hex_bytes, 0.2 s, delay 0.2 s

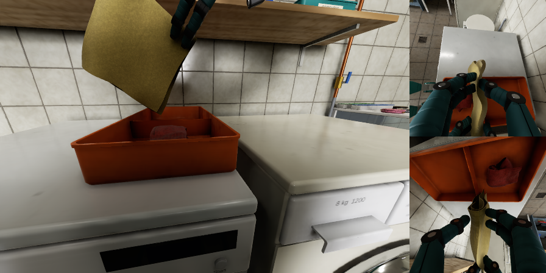R -39 -102 304, -60 79 15, 2 20 -98, 27, tips 0 -22 145, 12 21 147, -12 21 147. L -130 -168 284, -59 81 5, -8 -12 99, 0, tips 0 8 143, 12 -8 146, -12 -8 146. Base. Head -10 18. Camera 119, 0 31 95, 100 0 0

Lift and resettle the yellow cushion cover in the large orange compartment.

8027FC8018167FD804CAF800800800800800800800800800800800800800800800FFF800800800800800800800800800800800800800800
